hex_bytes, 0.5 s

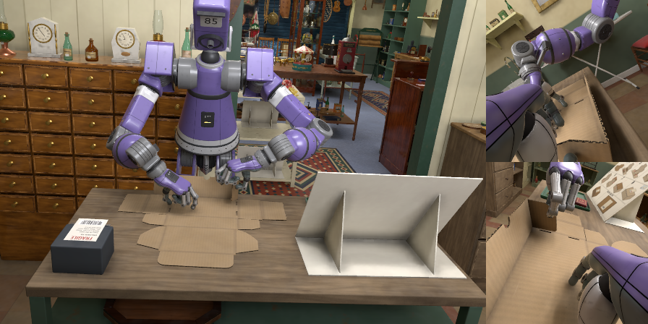R -158 618 1293, 7 96 26, 97 0 -26, 43, tips 16 7 119, 15 87 120, 6 43 74, -10 40 66. L -9 572 1350, -32 95 2, 93 31 18, 25, tips 16 -19 106, 16 -74 108, 6 -44 75, -10 -40 66. Base. Camera 630, 2 33 94, 100 -7 0

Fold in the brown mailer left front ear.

80080080080080080097A81A7FE80280080080080080080080080080090473284C7AC82A92DBEF800800800800800800800800800800800800800800800
